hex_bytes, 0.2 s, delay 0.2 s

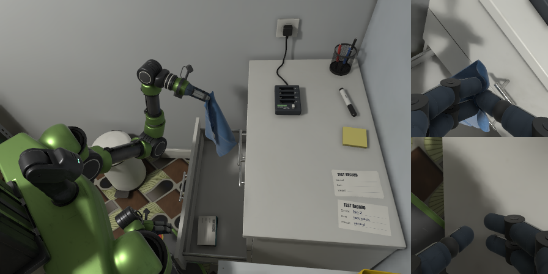R -319 1378 485, 79 61 6, 61 -79 5, 10, tips 0 -14 146, 12 13 147, -12 13 147. L -90 879 830, 71 70 12, 53 -41 -75, 0, tips 0 6 143, 12 -7 145, -12 -7 145. Camera 1480, -9 81 59, 99 11 0

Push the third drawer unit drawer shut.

800800800800800800ECA800800800800800800800800800800800800800800800FFF800800800800800800800800800
